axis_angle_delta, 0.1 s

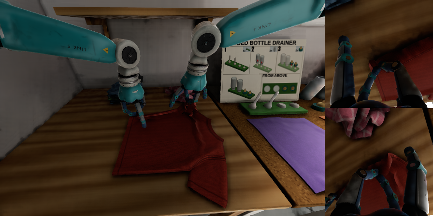R 494 -191 839, 16 -2 -99, -98 -14 -16, 0, tips 0 -9 122, 75 0 122, 0 1 117, -75 0 122. L 501 21 804, 0 0 -100, 37 -93 0, 0, tips 0 8 121, 83 0 119, 0 -4 118, -75 0 122. Base. Head -11 37. Camera 162 -17 1077, 78 -16 -61, -20 -98 0

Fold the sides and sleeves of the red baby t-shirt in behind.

right position: -2.2 0.1 0.2; rotation: 0.19 0.97 -0.11 4.3; thumb: 0.0 2.3 -1.8; index: 0.1 0.0 0.0; middle: 0.0 -2.3 -2.1; ring: -0.1 0.0 0.0
left position: -0.4 0.1 -0.1; rotation: 0.01 0.11 -0.99 0.5; thumb: 0.0 -2.2 -1.7; index: 0.2 0.0 -0.1; middle: 0.0 2.6 -2.2; ring: 0.0 0.0 0.0
base: 0.0 0.0 0.0
